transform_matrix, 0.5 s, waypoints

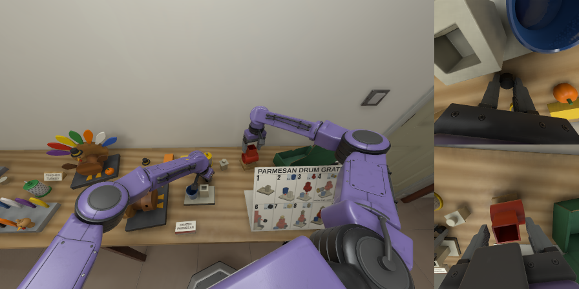R 542 -402 988, 0 0 -100, -14 -99 0, 72. L 537 -144 869, 16 -21 -97, 79 61 0, 27. Base. Camera 125 -32 1548, 65 -27 -71, -38 -92 0
right matrix: 0.990 -0.142 0.001 0.542 -0.142 -0.990 0.001 -0.402 0.001 -0.001 -1.000 0.988; gripper: 0.072
left matrix: -0.586 0.795 0.159 0.537 0.768 0.607 -0.205 -0.144 -0.259 0.001 -0.966 0.869; gripper: 0.027
base: 0.000 0.000 0.000

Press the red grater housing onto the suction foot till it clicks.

right matrix: 0.990 -0.141 0.002 0.542 -0.141 -0.990 -0.001 -0.402 0.002 0.001 -1.000 0.965
left matrix: -0.586 0.795 0.159 0.537 0.768 0.607 -0.206 -0.144 -0.260 0.001 -0.966 0.869; gripper: 0.023
